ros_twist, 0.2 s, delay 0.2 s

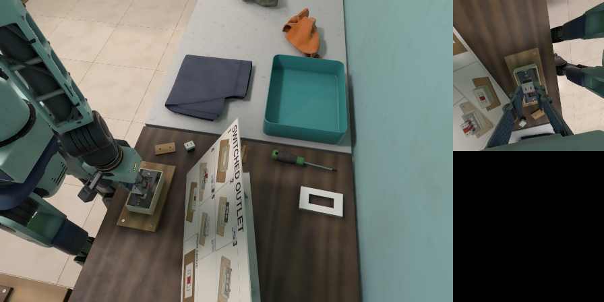R 314 -25 917, 0 15 -99, -100 1 0, 28. Base. Camera 611 -326 1601, -11 54 -83, 98 18 -1

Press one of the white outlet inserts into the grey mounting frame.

twist: {linear: {x: 0.000, y: 0.000, z: 0.000}, angular: {x: 0.00, y: 0.00, z: 0.00}}
gripper: {position: 0.018}
cmd_vel: {linear: {x: 0.000, y: 0.000}, angular: {z: 0.00}}
